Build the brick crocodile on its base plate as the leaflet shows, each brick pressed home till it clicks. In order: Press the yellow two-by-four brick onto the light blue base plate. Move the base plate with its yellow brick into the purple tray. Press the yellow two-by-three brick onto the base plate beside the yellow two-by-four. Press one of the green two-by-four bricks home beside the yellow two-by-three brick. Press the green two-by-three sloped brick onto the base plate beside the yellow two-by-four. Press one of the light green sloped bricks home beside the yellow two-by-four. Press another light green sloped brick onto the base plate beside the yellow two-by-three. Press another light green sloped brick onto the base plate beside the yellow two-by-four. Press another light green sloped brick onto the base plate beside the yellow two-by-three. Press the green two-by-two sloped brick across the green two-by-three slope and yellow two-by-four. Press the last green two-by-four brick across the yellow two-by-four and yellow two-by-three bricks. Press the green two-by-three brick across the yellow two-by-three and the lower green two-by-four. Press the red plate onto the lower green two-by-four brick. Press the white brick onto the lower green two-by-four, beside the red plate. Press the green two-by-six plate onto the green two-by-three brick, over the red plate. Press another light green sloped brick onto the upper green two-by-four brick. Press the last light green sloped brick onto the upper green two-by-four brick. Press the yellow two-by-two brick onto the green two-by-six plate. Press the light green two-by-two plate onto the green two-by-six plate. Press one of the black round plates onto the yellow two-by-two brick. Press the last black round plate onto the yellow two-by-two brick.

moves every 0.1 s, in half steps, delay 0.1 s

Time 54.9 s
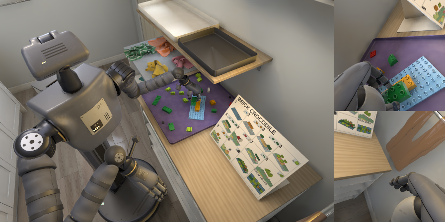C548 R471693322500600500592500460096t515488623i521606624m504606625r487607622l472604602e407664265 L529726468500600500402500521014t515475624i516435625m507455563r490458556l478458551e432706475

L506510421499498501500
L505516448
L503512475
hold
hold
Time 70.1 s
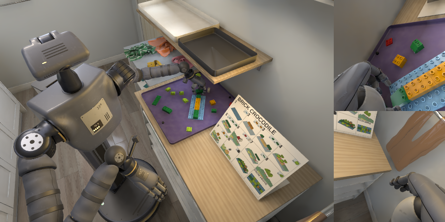C548 R471693322500600500592500460096t515488623i521606624m504606625r487607622l472604602e407665265 L539728496500600500401500514028t515483624i515424625m506455570r490460563l478460555e436686498

L508492593499462501500m500500502r500500502l500500502
L510500596501462501500
L510500596503464500500m500500501l501500502
L509500595501464499500l501501502
L509500595501462499500l501500501
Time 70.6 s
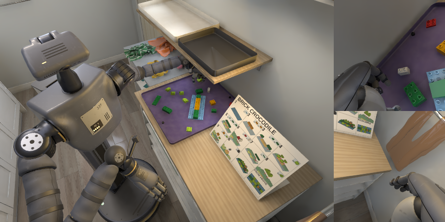C548 R471693322500600500592500460096t515488623i521606624m504606625r487607622l472604602e407665265 L541724524499600500403499476027t515483624i515424625m506456574r490460566l478460558e442684499

L509500595503462500500l500500501
L509500595503462500500
L509502595503462500500
L509502592503464500500e548470509
L506506572503472500500
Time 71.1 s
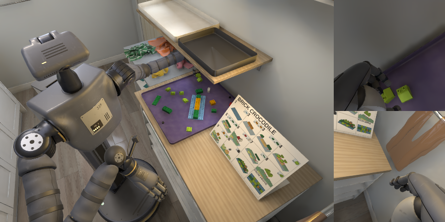C548 R471693322500600500592500460096t515488623i521606624m504606625r487607622l472604602e407665265 L543725549500600500417499444027t515483624i515424625m506456574r490460566l479461560e453679501

L504512547503480500500
L503510523
hold
L500500500500500500500
hold
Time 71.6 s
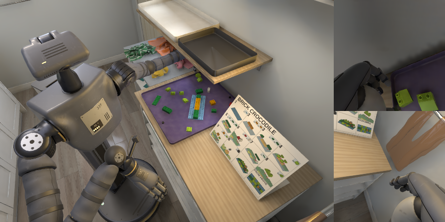C548 R471693322500600500592500460096t515488623i521606624m504606625r487607622l472604602e407664265 L544726558499600500425500434027t515483624i515424625m506456574r490460566l479461560e457676501

hold
L503518500
L504538499
L503544500
L500540500t500496500i500504500
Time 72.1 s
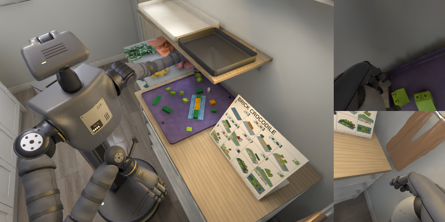C548 R471693322500600500592500460096t515488623i521606624m504606625r487607622l472604602e407664265 L545733558499600500425499434027t515483624i515424625m506456574r490460566l479461560e459678499

L500528500t500495500i500505500
L499516499
L500506500t500496500i500505500
Li500505500
L500500500t500497500i500505500
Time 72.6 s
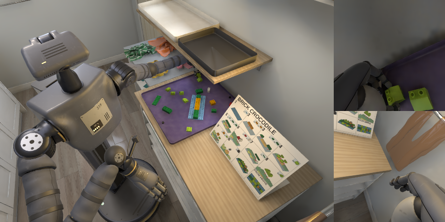C548 R471693322500600500592500460096t515488623i521606624m504606625r487607622l472604602e407664265 L545737558499600500425499434019t515477624i515430625m506456574r490460566l479461560e460679498

Lt500497500i500505500
Lt501494499i501507498
Lt502479494i504521493m500500497r500499498l500500498
L500496500t504465487i506533485r500500497
L500474500t504462484i506536483m500500497l501500497
L500452497500504500500t504462484i506537482m500500497r500500497
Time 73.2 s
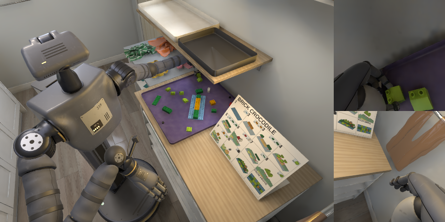C548 R471693322500600500592500460096t515488623i521606624m504606625r487607622l472604602e407664265 L545736558499600500425499434014t515474624i516434625m506456572r490460564l478461558e460678499

L495446480500524500500m500500497r500500497l501499498
L490452459500550500500m500500497l501500498
L485470442500564500500m500500497r500500497l500500498
L484488432500570500500
L484498426499572501500m500500497r499500497l500500498
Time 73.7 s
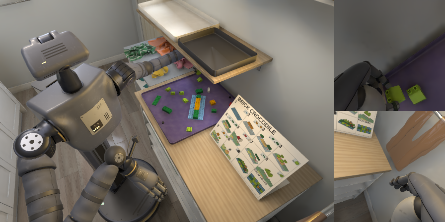C548 R471693322500600500592500460096t515488623i521606624m504606625r487607622l472604602e407664265 L543725550500600501408500460013t515474624i515434625m507456568r491460560l479460555e452678501

L485500425497574500500
L485500425497574500500m500500497r500499498l500499498
L481502426497572500500
L482500425497572500500
L482500425499574501500m500499499r499499499l500499499
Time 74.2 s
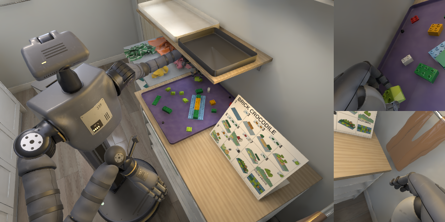C548 R471693322500600500592500460096t515488623i521606624m504606625r487607622l472604602e407664265 L538725529500600501405499531013t515474624i515434625m507456564r490459557l479459552e448680501

L485500425499574501500
L485502425497572500500
L484500426497572500500r500498499
L484500426499572501500e524486504
L485500425499572501500e527484504
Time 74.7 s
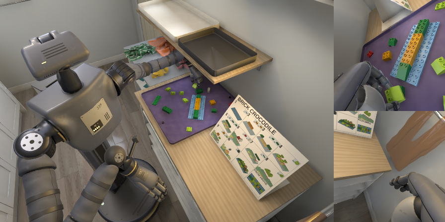C548 R471693322500600500592500460096t515488623i521606624m504606625r487607622l472604602e407665265 L534725509500600501445499584014t515474624i515434625m507455563r490458556l478458551e452678501

L484502426499574501500
L484502426499574501500
L485504428499570501500
L488512445499556501500
L492514466497538500500
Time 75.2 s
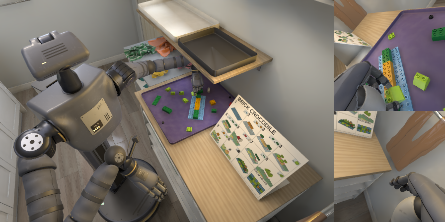C548 R471693322500600500592500460096t515488623i521606624m504606625r487607622l472604602e407665265 L530726491500600501502499600014t515474624i515434625m507455563r490457556l478458551e458676501

L494510486497520500500
L499504496
hold
hold
L500504500
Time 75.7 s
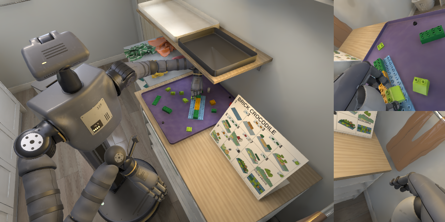C548 R471693322500600500592500460096t515488623i521606624m504606625r487607622l472604602e407665265 L529728487500600500520500598014t515474624i515434625m507455563r490457556l478458551e461675500

L499510501
L497518500
L500522500
L500522500
L500520500
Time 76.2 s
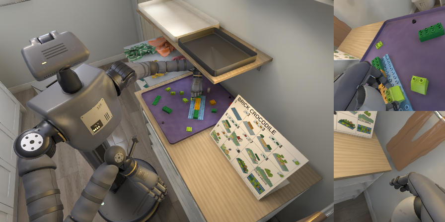C548 R471693322500600500592500460096t515488623i521606624m504606625r487607622l472604602e407665265 L529732487500600500520500598014t515474624i515434625m507455563r490457556l478458551e462677499

L501514499
L503508500
L503504503
L503502503
L501500499
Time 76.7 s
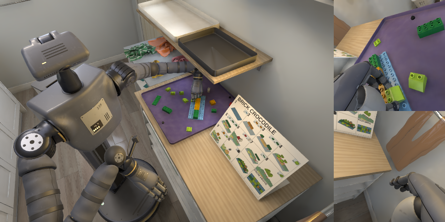C548 R471693322500600500592500460096t515488623i521606624m504606625r487607622l472604602e407665265 L530735487500600500520500598014t515474624i515434625m507455563r490457556l478458551e463677499

L499500493
L499500499
L499500504
hold
L499502499
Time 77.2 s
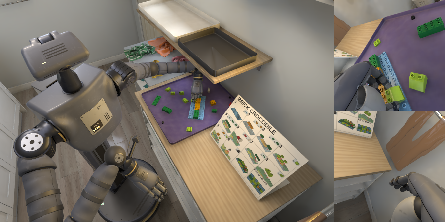C548 R471693322500600500592500460096t515488623i521606624m504606625r487607622l472604602e407665265 L530735487500600500520500598014t515474624i515434625m507455563r490457556l478458551e462677499

L500512497501502501500
L499520499
L499524501496500501500
L499524501490500501500
L499524501496500501500
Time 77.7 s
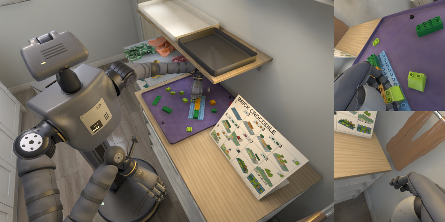C548 R470693322500600500592500460096t515488623i521606624m504606625r487607622l472604602e407665265 L530736487500600498521502598014t515474624i515434625m507455563r490457556l478458551e464678498

L499524499503500503500
L499522499504498501500
hold
hold
L500510500t503471489i505529488
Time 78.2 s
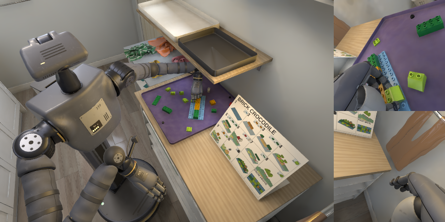C548 R470693322500600500592500460096t515488623i521606624m504606625r487607622l472604602e407665265 L530736487500600499520500598014t515474624i515435625m507455563r490457556l478458551e463678498

L500498500501500501500t501490498i502510498
L500498500t500501500i499499500
L497498500t499502500i499498500
L497494500t499503500i499497500
L500488500t500503500i500497500e500490506
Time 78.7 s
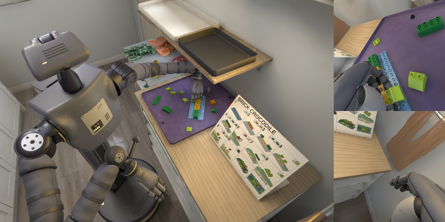C548 R471693322500600500592500460096t515488623i521606624m504606625r487607622l472604602e407665265 L529736487500600500520500598018t515477624i515432625m507455563r490457556l478458551e462678498

L501476499500496500500t500507500i499492500m500501505r500502504l500501501
L501464501501486501500t500505500i500494500m500502507l501502505
L503460509500464506500m500502508r500502507l500501504
L507466518500444511500m500500506r500500504l500501503
L510476527498434513500m500499504r500500502l500500502
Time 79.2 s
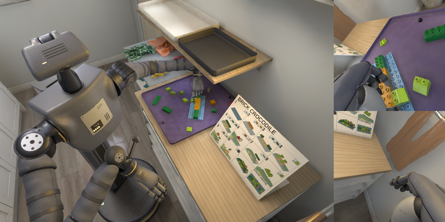C548 R471693322500600500592500460096t515488623i521606624m504606625r487607622l472604602e407665265 L530728488497600500502500600026t515483624i515425625m507458571r490459561l478460555e459676501

L512486535498430513500r500500502
L512492538496430513500t500499500m500500502r500500502l501500502
L512496541496432513500r500500502
L512498541494432511500r500500502l500500502e476506501
L512500541493432510500e473508501
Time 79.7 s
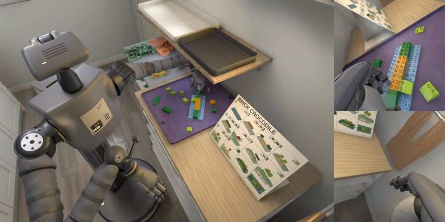C548 R471693322500600500592500460096t515488623i521606624m504606625r487607622l472604602e407665265 L533725498487599491442500581026t515482624i515425625m507457574r490459564l479460558e452679501

L511500543491432508500e470512498
L510502541490430507500r500501501e470516495
L510500541489430506500e469516494
L510500541489432503500l501501501
L508500540493432501500
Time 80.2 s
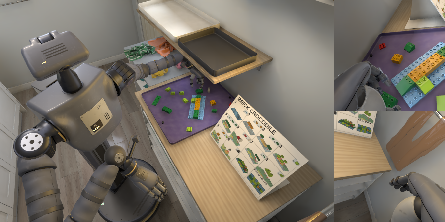C548 R471693322500600500592500460096t515488623i521606624m504606625r487607622l472604602e407665265 L536724508492596473404500529026t515482624i515425625m507457574r490460566l478460559e445683500

L508500537499432501500
L508500537501432501500
L508500537501430499500
L507500535501430499500
L507500535501432499500
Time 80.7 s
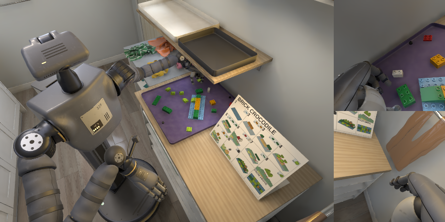C548 R471693322500600500592500460096t515488623i521606624m504606625r487607622l472604602e407665265 L539725519510596472406500466026t515482624i515425625m507457574r490460566l479461560e436687497

L508500534500432500500
L511502534500430500500
L511502534501430501500
L511500534501430501500
L510500533500430500500
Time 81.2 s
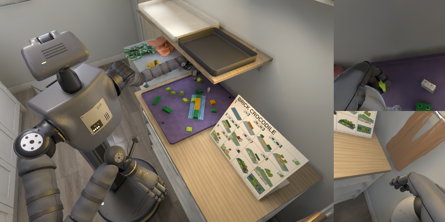C548 R471693322500600500592500460096t515488623i521606624m504606625r487607622l472604602e407665265 L542725529525596484445500417026t515482624i515425625m507457574r490460566l479461560e441693491

L511500534500430500500
L511502534501432501500
L511502534501432501500
L512506533500430503500e578488485
L514506531500432503500e582478489
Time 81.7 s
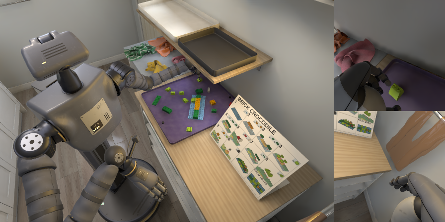C548 R471693322500600500592500460096t515488623i521606624m504606625r487607622l472604602e407665265 L545725539530595502505500400026t515482624i515425625m507457574r490460566l479461560e459695486

L510506524501446501500e568478489
L504508516500462500500
L500506506500480500500
hold
hold
